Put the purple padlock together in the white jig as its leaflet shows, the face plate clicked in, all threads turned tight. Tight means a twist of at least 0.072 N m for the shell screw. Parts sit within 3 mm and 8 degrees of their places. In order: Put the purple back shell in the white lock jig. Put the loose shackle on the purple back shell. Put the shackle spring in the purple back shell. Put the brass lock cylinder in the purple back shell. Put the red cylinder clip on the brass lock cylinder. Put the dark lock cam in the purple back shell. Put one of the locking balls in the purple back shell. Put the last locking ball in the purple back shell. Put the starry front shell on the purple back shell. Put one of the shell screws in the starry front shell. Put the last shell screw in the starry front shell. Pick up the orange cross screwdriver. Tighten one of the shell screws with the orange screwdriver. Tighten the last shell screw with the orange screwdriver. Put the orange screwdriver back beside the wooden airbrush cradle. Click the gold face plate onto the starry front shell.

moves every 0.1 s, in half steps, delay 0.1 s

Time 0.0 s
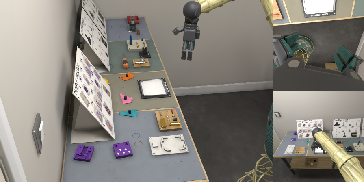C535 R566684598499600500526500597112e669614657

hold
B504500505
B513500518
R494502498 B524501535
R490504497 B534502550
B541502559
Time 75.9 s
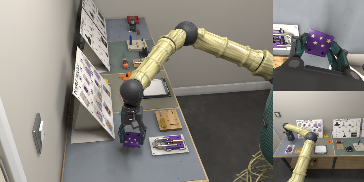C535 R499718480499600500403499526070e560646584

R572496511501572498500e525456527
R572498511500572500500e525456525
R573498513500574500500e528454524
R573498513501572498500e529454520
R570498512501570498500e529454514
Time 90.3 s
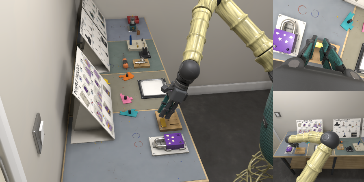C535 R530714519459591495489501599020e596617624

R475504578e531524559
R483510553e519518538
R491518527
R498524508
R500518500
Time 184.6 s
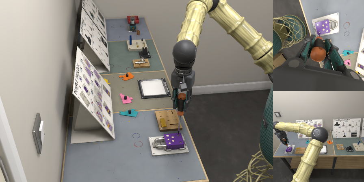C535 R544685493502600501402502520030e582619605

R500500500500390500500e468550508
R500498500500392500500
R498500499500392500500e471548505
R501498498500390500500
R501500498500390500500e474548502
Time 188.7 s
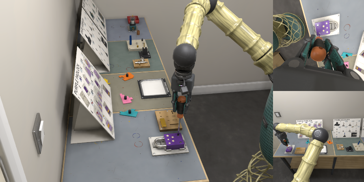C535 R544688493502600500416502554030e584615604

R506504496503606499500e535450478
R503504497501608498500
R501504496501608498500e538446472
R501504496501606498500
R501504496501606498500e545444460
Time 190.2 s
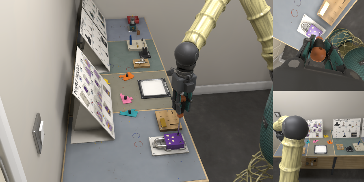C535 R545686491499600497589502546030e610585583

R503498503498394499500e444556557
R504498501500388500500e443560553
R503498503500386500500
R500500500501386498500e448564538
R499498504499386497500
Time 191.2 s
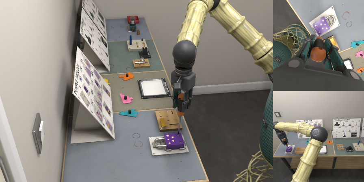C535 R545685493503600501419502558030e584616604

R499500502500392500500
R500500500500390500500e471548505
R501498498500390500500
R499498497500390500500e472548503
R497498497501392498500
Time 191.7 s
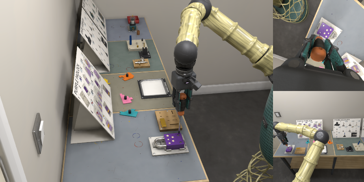C535 R544685493500600503409502459030e576629607

R497500497501392498500e476546503
R501500498500390500500e477548505
R503498499500392500500
R503498499500394500500e482542505
R501498498498400499500
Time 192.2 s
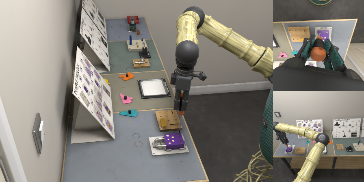C535 R544684493498600503488502401030e570641608

R501500498500412500500e485536501
R503498499500434500500e496510501
R503500499500466500500
hold
hold
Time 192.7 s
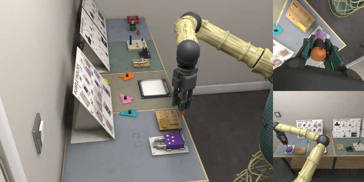C535 R544684493496600500555502416030e567647609

hold
R496504494
R492510493
R492514493
R497514497
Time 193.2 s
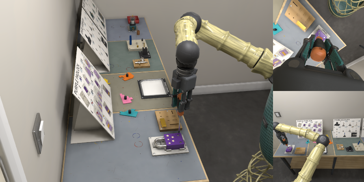C535 R543685492497600500554502416030e567648608

R500514500
R502512501
R500508500
hold
hold
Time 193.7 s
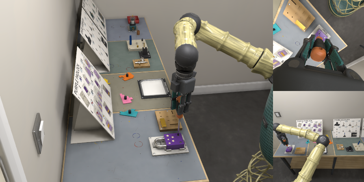C535 R543688492496600500554502416030e567649608

R499506502500534500500e504490499
R499506504500570500500e511476499
R499506502502590501500e513468498
R501504503502598501500
R501504503502600501500e516460495
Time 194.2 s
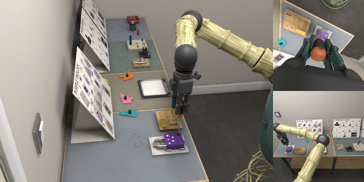C535 R543688492497600502505502400030e570642608

R501504503502602501500e516464497
R504504501502602501500
R504504501502602501500e519458494
R504504501502600501500
R502504501503594499500e520462492
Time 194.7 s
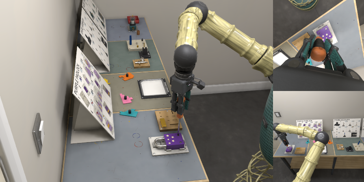C535 R543688493499600503427501432030e574633607

R502504501503580499500
R502504501503564499500e513474492
R502504501503556499500
R503504499503556499500e513478494
R503504499503556499500
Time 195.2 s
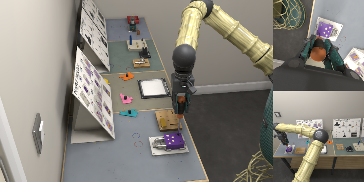C535 R544688493502600502400502501030e579623605

R503504499503552499500
R500500500500498500500e500502500
hold
hold
hold
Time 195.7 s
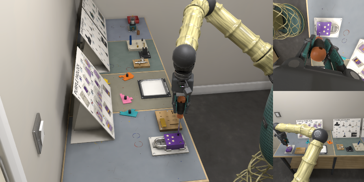C535 R544688493502600502401502516030e580622605

hold
R501496498
R498492499501500498500
R498484499
R499478497
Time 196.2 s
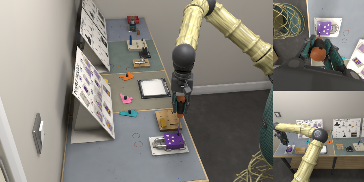C535 R544687493503600503401502516030e580621604

R499472502
R496466511
R488454538e516494528
R478448567500502500500e524500550
R469454595500506500500e532506569
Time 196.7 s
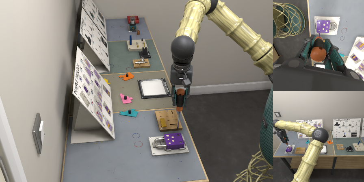C535 R542679496502600503401502516030e583619607

R464466610500512500500e539512580
R465476621497520501500e543514581
R464484625497526501500e547518582
R464488623497532501500e548518579
R464492623497538501500e549520575
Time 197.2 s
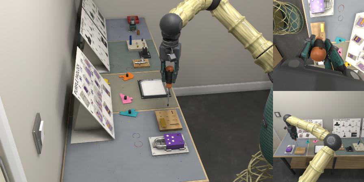C535 R533670530502600499406502533030e597624633

R467494622497546503500e554520572
R472498625496554505500e557522571
R474498626496558507500e560522568
R473500622498562508500e560520562
R473502624498564508500e556522554
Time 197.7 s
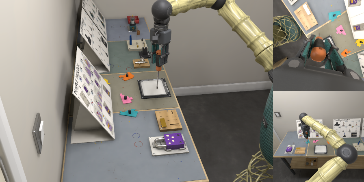C535 R525670565497600495432502573030e613630652

R472502625498564508500e557522552
R469504627498566508500e551520544
R470504625499568510500e546518538
R468504624501570511500e540516532
R462502622503572509500e531512523
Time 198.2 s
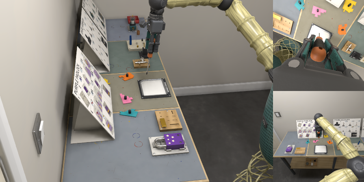C535 R518671596488599496481502598030e625635662

R459500619505574510500e521506513
R455502618507574511500e513500506
R451502619507576511500e499496497
R445502617507576511500e485490487
R439504611510576509500e469488477
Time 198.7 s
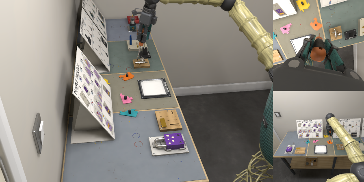C535 R508672630481598510548501588030e629637665

R436506607510574508500e455486469
R431512602513572506500e441490460
R431518604513568506500
R435530603511558506500
R438540602510546503500
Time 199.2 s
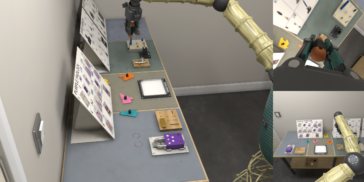C535 R491675661489596528593500537030e616635656

R449556591508530502500e437536473
R461570576506516502505e455546490
R478572554505508504500e476540503
R490562530503502503500
R495544509
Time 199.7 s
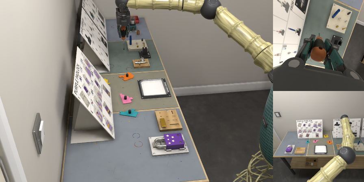C535 R480693685496594534599500511031e601645651

R497528497
R499518489498500499500
R500512481494500498500
R504518463490500499500
R508530448485500499500
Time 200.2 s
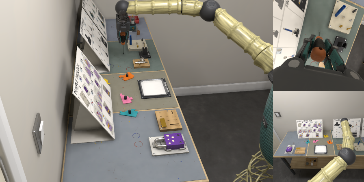C535 R479700683497595532599500511031e601646652

R508540450482498498500e506520515
R507546452480498498500e499526515
R504552455480500496500e501526511
R505552458482500496500e499526510
R506558462482500498500
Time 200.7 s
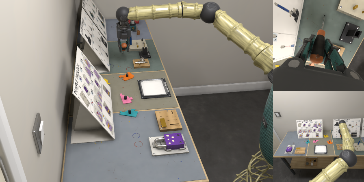C535 R481710671498598519599500512031e602650655

R505560470482500498500
R503562478482500498500
R504558482484500499500
R503544490488500498500e499528508
R501526496492500499500e494524506
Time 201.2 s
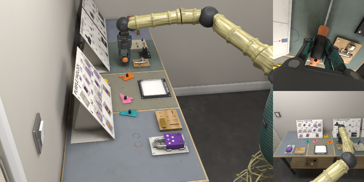C535 R482728664499600503599500512031e601659658

hold
R501502496498500499500
hold
R501498498
R500498500498502499514
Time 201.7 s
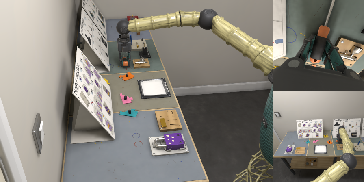C535 R482731664500600501599500512030e601661658

hold
R501500498500500500500
hold
hold
hold
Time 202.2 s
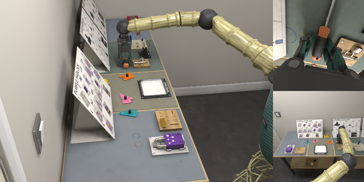C535 R482731664500600500599500512045e601661658

hold
hold
R501496498
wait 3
R501482496
R502464492
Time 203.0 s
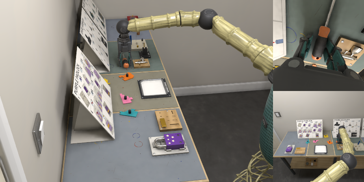C535 R482730664500600500599500512045e601660658

R507436479500496500500
R513420460500490500500e513470500
R525426428500476500500
R536450402500462500525
R542472383500454500500e526478511
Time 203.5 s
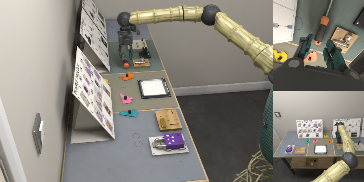C535 R486714652500600501597500525045e606652659

R546488376501450498500e520488509
R548500377499450497500e513488504
R547506374499452497500e506490500
R548506372498452499500e499494497
R548506372498454499500e492492491
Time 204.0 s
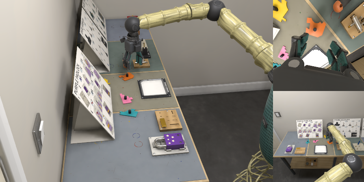C535 R496712622499600502579500562070e610649660

R547506374497454497500e488488486
R546504372497454497500e481490481
R548502372498456499500e478490478
R548500372498456499500e473488472
R548496372499454497500e469484467
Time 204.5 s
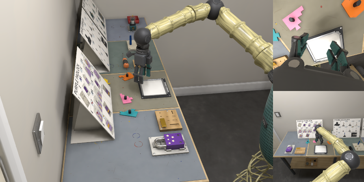C535 R508713588499600501546499589070e606646656

R547494374499454497500e464482461
R547492374498456499500e463482459
R548492372498458499500e459482451
R547496374498464499500e457482444
R545502374499470497500e455482439
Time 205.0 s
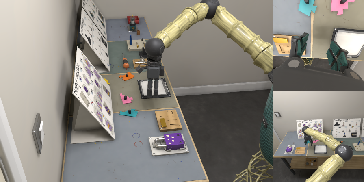C535 R521711554499600501506499600070e597640645

R546510378499480497500e451484436
R541518385498488499500e453488436
R534530408498494499500e461496445
R526536433e469504459
R514534463
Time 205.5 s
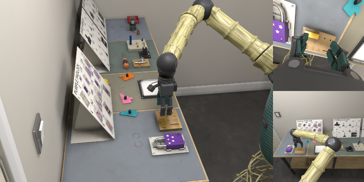C535 R531714523499600501488499599070e584636628

R506526483
R502514494
R500504500498500499500
R500500500
hold
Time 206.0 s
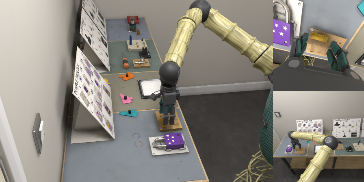C535 R533720518500600500489499599070e581637624

hold
hold
R500512500
R500524500
R500530500
R500526500e491516501
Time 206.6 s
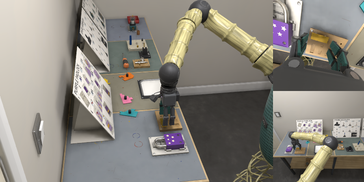C535 R533723518500600500488500599070e581638624

R501516498
hold
hold
R500498500500500500481
hold
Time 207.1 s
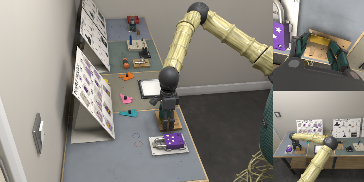C535 R533727518500600500488500599070e579640624

hold
hold
hold
R501500498500500500492
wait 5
R500502500
hold
hold
R500482500
R501464496
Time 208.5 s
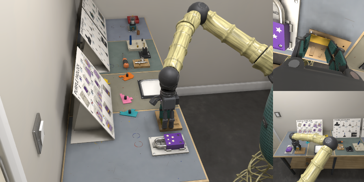C535 R533726518500600500488500599057e579640624

R511456474e501478484
R519462447e489478463
R527478418e476478438
R535492398e469480421
R536500396e469484414
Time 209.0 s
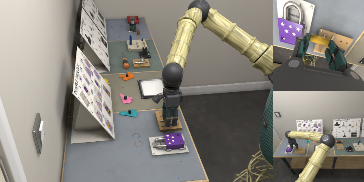C535 R537718507500600500489500599057e578634616

R532502407e473488422
R522510440e481498450
R511518472
R502514492
hold
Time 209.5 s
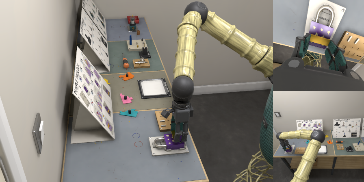C535 R543720487500600501489499599057e571632599

hold
R515504501498500499500
R524508504
R524510504497500501500
R516510501
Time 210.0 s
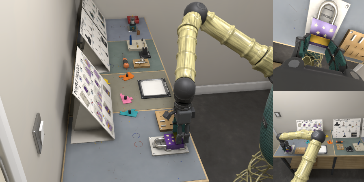C535 R546721487500600499488501599057e572632600

R510508501
hold
hold
hold
R500502500499500497510
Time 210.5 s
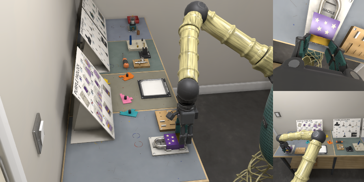C535 R548722487499600499488501599057e572632601

R500502500498500499508
Re497508503
R501500498500500500500
hold
hold
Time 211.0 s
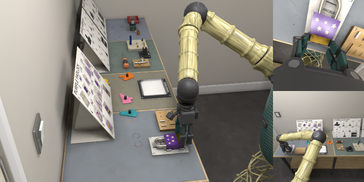C535 R548723487500600498489502599065e572633601

R500490500
R500480500
R500482500
R500492500500500500469
R500496500503500499500
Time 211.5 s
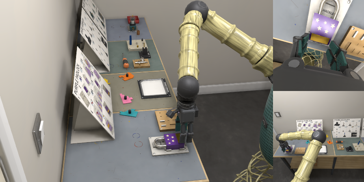C535 R548720487500600498488502599065e573631601

R501496498504500499500
R501502498
R501508498
R500512500
R500514500e494510500
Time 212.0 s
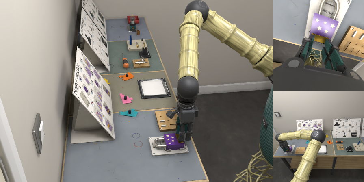C535 R548720487500600500488500599034e572631600

R501514498e494510500
R500514500e496508499
R502518501e494510498
R502522501
hold
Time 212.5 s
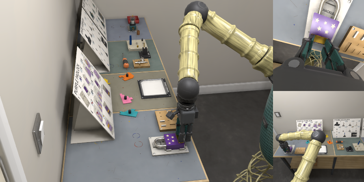C535 R548722487499600500489500599034e572632600

hold
R500502500
R502482501501500498540
R510448501501500498540e515480507
R518418502500500500540e523470514
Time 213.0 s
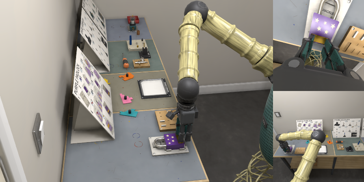C535 R548720487499600500489500599039e572630600

R525410502500500500520e529462514
R528416503e532462512
R527428502e527468509
R520446502e519476506
R510472501
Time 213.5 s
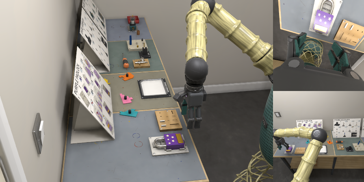C535 R555698488499600500488500599080e580621603

hold
hold
hold
R501498498
hold
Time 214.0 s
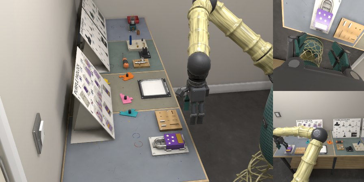C535 R556695488500600500489500599080e581620604

R500500500
hold
hold
hold
hold
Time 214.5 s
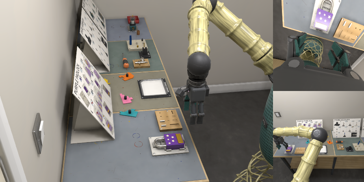C535 R556695488500600500489500599080e581620604

hold
hold
hold
hold
hold
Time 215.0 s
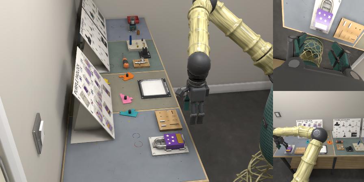C535 R556695488500600500489500599080e581620604

done
